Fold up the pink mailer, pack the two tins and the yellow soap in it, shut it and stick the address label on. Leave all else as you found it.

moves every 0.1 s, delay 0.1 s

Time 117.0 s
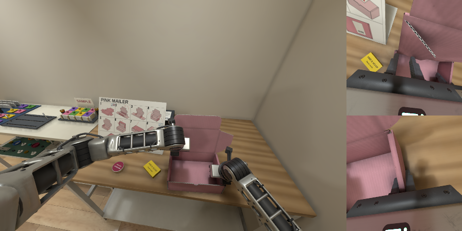C535 R555642327503590543600500493009e582602238 L502612338506586550600498492030e426575304

L488519461494500502500e488508490
L494524462495500505500e499512491
L498531480e502512492
L500537501498500502500
L501539513
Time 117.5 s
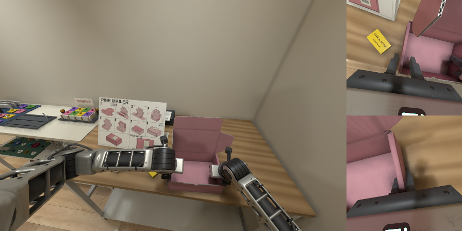C535 R555642327503590543600500493009e582602239 L497625321503590543600500492030e423580299

L502535516
L501522511
hold
hold
L500501501
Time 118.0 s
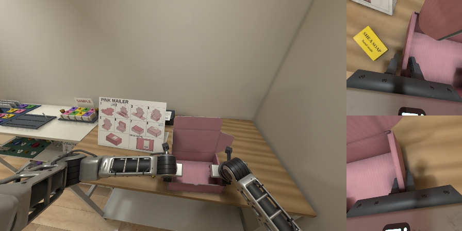C535 R555642327503590543600500493009e582602238 L497636326503591542600501492030e424582297

hold
hold
L501501501
L501500501
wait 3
R500516501502501500521 L501501501500500500470
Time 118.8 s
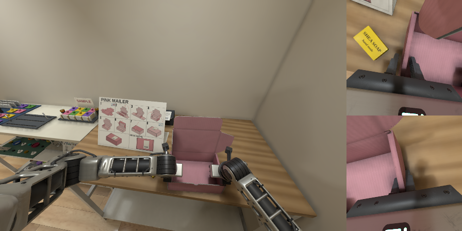C535 R555642327503590543600500493009e582602238 L497636326503591542600501492030e424582297

R500514501
R500509501501500500500
R500500499500500500500 L502502501
R500481492
R499462484
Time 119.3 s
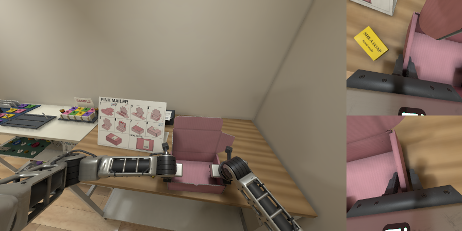C535 R554638325503591542600500493030e583602237 L497636325503590543600501492009e424582296

R499453478
R501456481501500502500
R512470497502500511500
R524484515504501520500
R529492523505502524500
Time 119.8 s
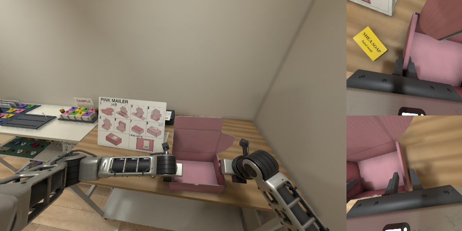C535 R559619321489588546598516493030e589600234 L497636326503590543600500492009e424582296

R530495525505502525500
R530495526506502525500
R530493527506502525500
R529493529505502525500
R526494533505502523500
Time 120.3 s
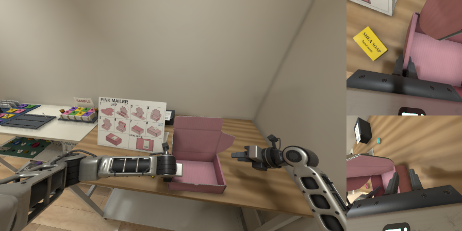C535 R576616336452569555579561493030e592597237 L497636326503590543600501492009e424582296

R512497540504501515500
R497499543502501506500
R482500530
R474501510
R480501485499499497500
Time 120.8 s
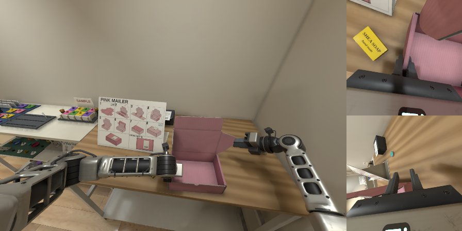C535 R573615352443559558569572494030e588594251 L497636326503590543600501492009e424582296

R490501467498498495500
R492501461496498489500
R487501463495497483500
R481500471494497479500
R479499480494498476500
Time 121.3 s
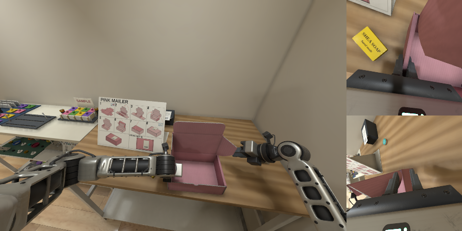C535 R566615334458575551585552493030e591598238 L497636326504590543600500491009e423582296

R476497490495498475500
R475496497497499475500
R475495503500500475500
R476494509502500476500
R477495514503499484500
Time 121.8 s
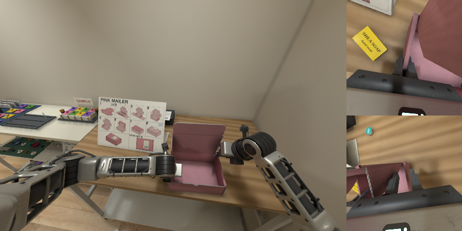C535 R554612333499587549599506491029e586596249 L497636326503590543600500492009e423582296

R481498517503499493500
R485500519504499498500
R489500520504499499500
R493500513
hold
